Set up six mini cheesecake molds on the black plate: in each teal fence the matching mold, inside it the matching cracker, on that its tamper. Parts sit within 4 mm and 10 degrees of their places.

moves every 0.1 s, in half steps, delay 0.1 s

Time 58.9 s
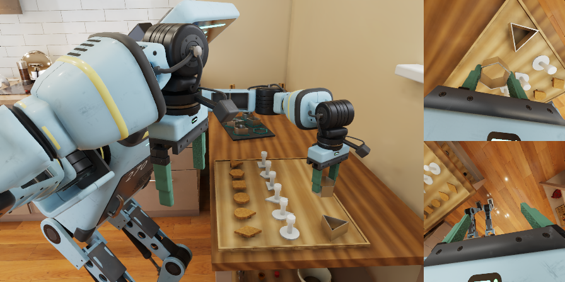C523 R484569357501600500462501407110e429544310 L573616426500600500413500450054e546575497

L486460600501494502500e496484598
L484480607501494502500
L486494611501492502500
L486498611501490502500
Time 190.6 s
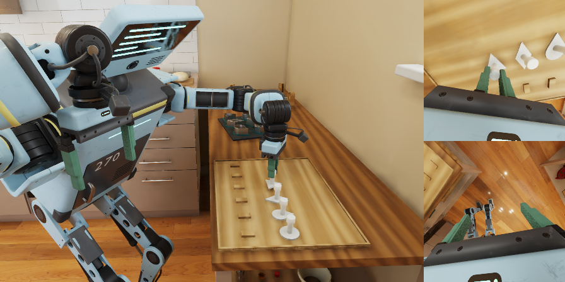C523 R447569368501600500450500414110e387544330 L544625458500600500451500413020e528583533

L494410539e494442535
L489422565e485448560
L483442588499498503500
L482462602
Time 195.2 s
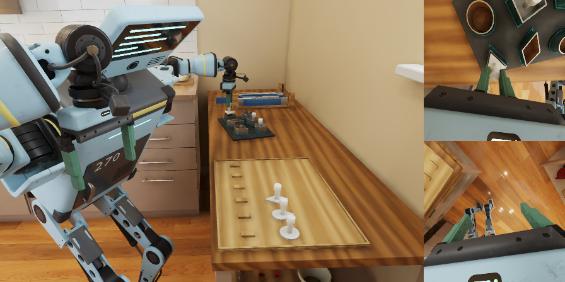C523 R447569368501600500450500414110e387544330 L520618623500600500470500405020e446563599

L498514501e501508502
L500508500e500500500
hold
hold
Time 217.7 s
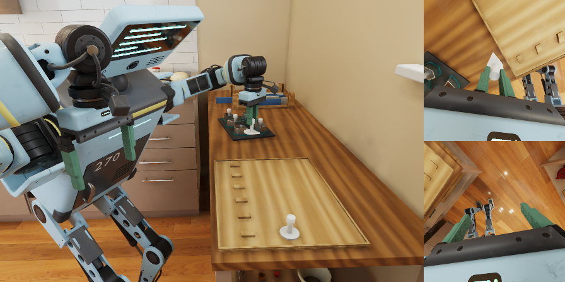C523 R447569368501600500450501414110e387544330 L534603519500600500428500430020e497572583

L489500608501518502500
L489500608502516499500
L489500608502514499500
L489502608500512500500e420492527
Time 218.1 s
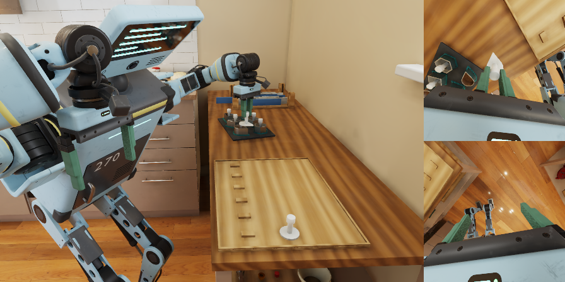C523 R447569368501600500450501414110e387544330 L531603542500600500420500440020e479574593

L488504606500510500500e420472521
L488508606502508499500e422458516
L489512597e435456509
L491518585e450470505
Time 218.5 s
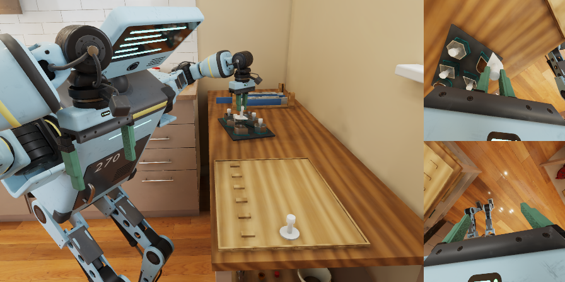C523 R447569368501600500450500414110e387544330 L529604565500600499416500446020e462569598

L494518561e468486502
L496512534
L497510514
L500508504
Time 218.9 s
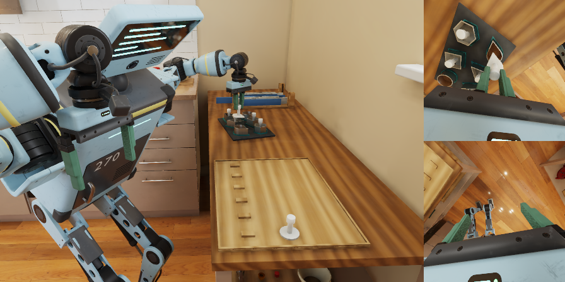C523 R447569368501600500450500414110e387544330 L528607578500600500415500447020e454565599

L501506502
hold
L500502500
hold
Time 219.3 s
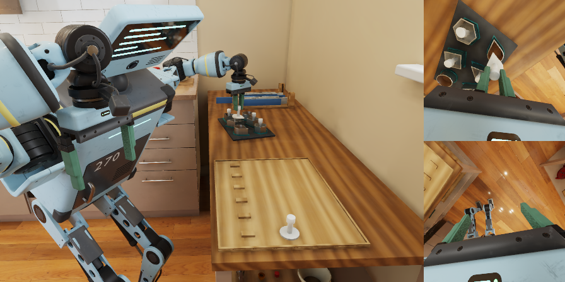C523 R447569368501600500450500414110e387544330 L528609579500600500415500447020e453565599

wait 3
L505508491
L511518485
L514534482
L513544484
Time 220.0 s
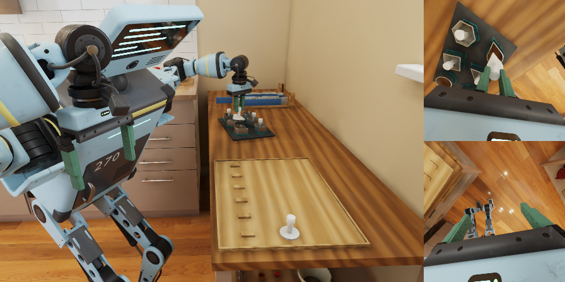C523 R447569368501600500450500414110e387544330 L529610578500600500415500447020e455565599

L507542491
L501532497500500500500
L500522500
L500514500
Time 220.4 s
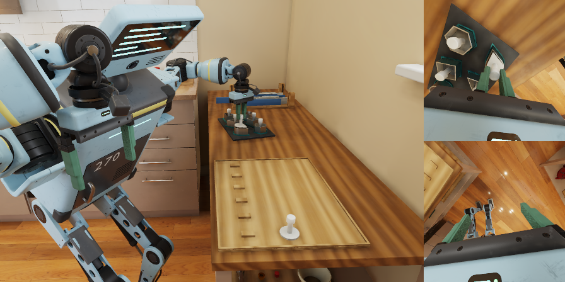C523 R447569368501600500450500414110e387544330 L530619575500600500415500447020e457565599

L500506500
L500502500e498506501
Le498506501
hold
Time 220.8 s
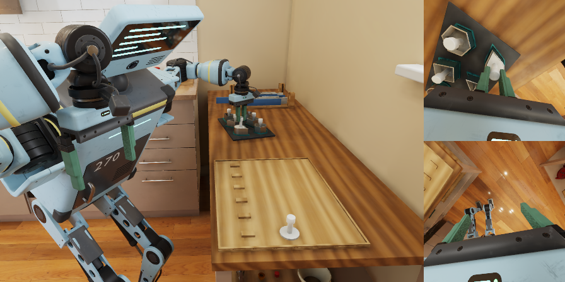C523 R447569368501600500450500414110e387544330 L530621575500600500415500447020e456565599

L500502500
L500512500
L500522500
L498524501
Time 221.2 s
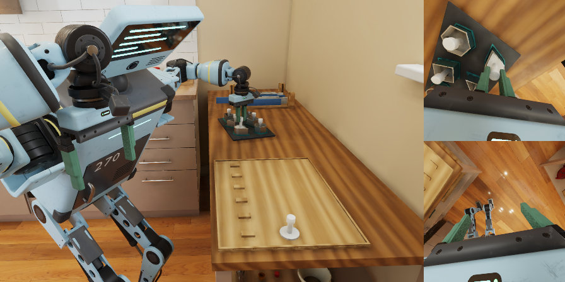C523 R447569368501600500450500414110e387544330 L531622575500600500415500447020e457566599

L500520500
L500512500
hold
hold
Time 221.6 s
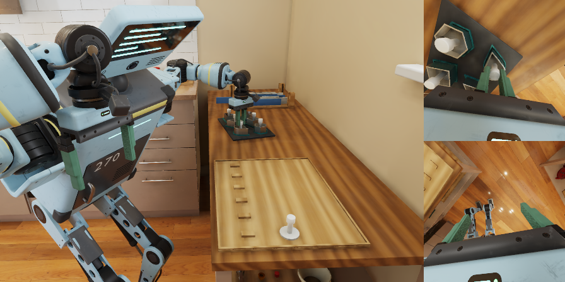C523 R447569368501600500450500414110e387544330 L530626575500600500416500446020e457566599

L500500500
hold
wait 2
L500502500500500500510
hold
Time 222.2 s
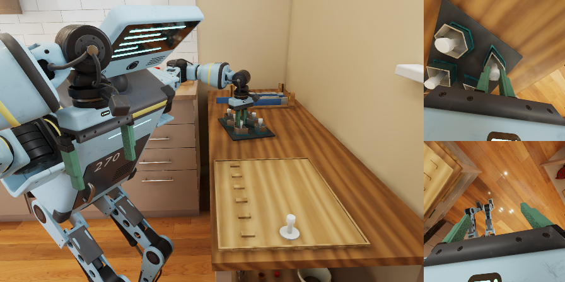C523 R447569368501600500450500414110e387544330 L530626575500600500416500447020e457566599

hold
hold
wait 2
L500486500
L500472496
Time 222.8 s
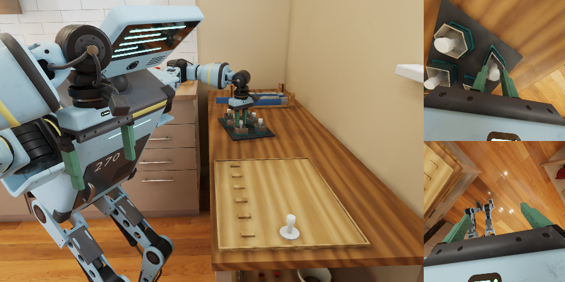C523 R447569368501600500450500414110e387544330 L530626575500600500415500447030e457566599

L502454473
L505444447
L507452420e541508495
L511470401500498500509
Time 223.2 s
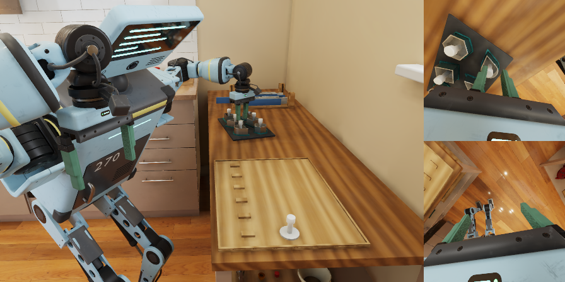C523 R447569368501600500450500414110e387544330 L531615568500600500416500447030e459565598

L511486392
L511496390
L508498389498498501500
L510500389498496501500
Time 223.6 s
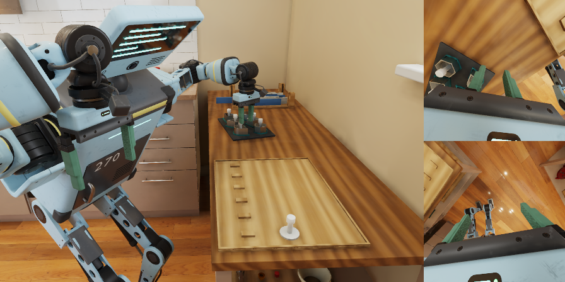C523 R447569368501600500450500414110e387544330 L533613544500600500416500446039e473567595

L511500390
L511502390500496500500
L508500389
L508500389500496500500
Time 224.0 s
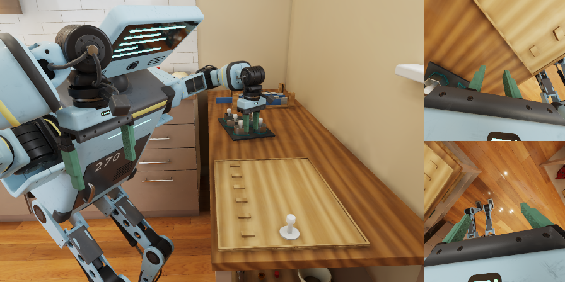C523 R447569368501600500450500414110e387544330 L535613520500600500418500443039e492572586

L510500389e585522426
L510500389498496501500
L510500389
L508502389500496500500
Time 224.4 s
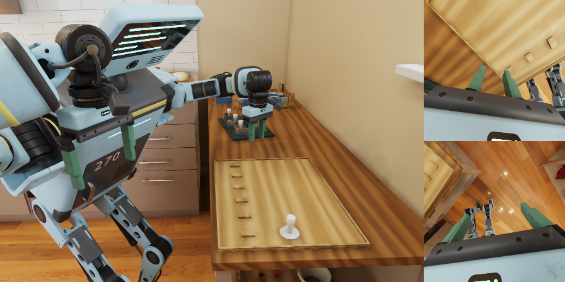C523 R447569368501600500450500414110e387544330 L537612497499600500419500441039e511578570

L508500389e557510405
L509500391499498498500e548492404
L509500391499496498500e540476405
L509500391e532472406
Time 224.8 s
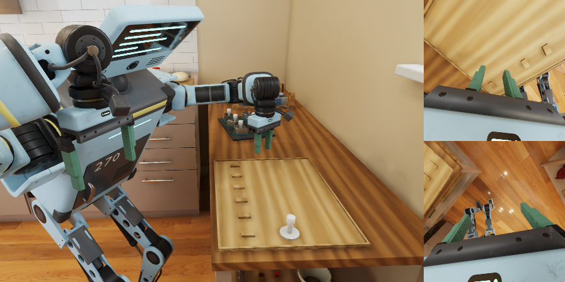C523 R447569368501600500450500414110e387544330 L539612473500600501421500439039e524580548

L509500391497496499500e525482404
L511500390
L510502389500496500500
L510502389
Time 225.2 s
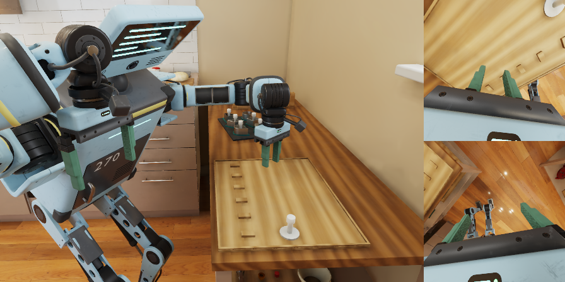C523 R447569369501600500450500414110e387544330 L541612449500600500422500437039e530575526

L509500391499498498500
L509500391497498499500
L511504390497498499500
L511508392
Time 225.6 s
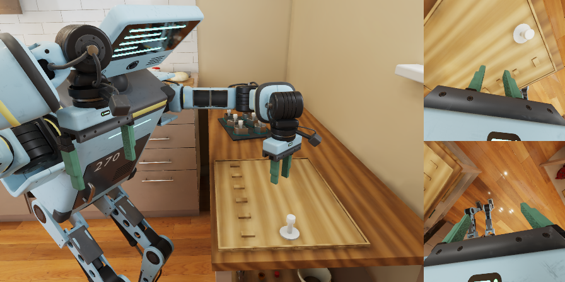C523 R447569369501600500450500414110e387544330 L542612425499600500424500435039e530574502

L510514399
L509518413
L506516439
L505512464499500498500
